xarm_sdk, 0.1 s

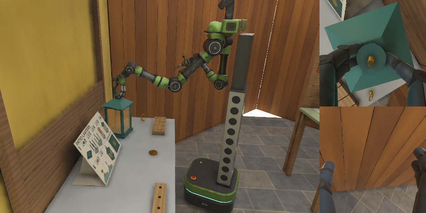R 519 -380 398, 69 -62 -37, -52 -79 33, 126, tips 0 -75 146, 12 74 147, -12 74 147. L 689 531 310, 9 33 -94, 96 -29 -2, 35, tips 0 25 144, 12 -26 146, -12 -27 146. Base. Camera -256 1855 875, 38 -85 -37, -91 -42 2
right.set_servo_cartesian([519.1, -379.7, 397.9, 138.3, -60.0, 4.1])
right.set_gripper_position(850)
right.move_thumb(0.0, -74.9, 145.6)
right.move_index(11.5, 73.7, 146.7)
right.move_middle(-11.5, 73.7, 146.7)
left.set_servo_cartesian([689.0, 530.5, 310.3, -179.0, -20.2, 72.6])
left.set_gripper_position(233)
left.move_thumb(0.0, 25.3, 144.3)
left.move_index(11.5, -25.9, 146.5)
left.move_middle(-11.5, -26.9, 146.4)
base.move(0.0, 0.0, 0.0)

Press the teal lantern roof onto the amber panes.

right.set_servo_cartesian([519.3, -380.0, 397.8, 138.4, -60.0, 4.0])
right.move_index(11.5, 73.6, 146.7)
right.move_middle(-11.5, 73.6, 146.8)
left.set_servo_cartesian([689.5, 530.6, 309.0, -178.2, -19.8, 72.4])
left.set_gripper_position(135)
left.move_thumb(0.0, -7.6, 128.4)
left.move_index(11.5, 4.1, 134.5)
left.move_middle(-11.5, 2.1, 134.5)
base.move(0.0, -0.1, 0.0)
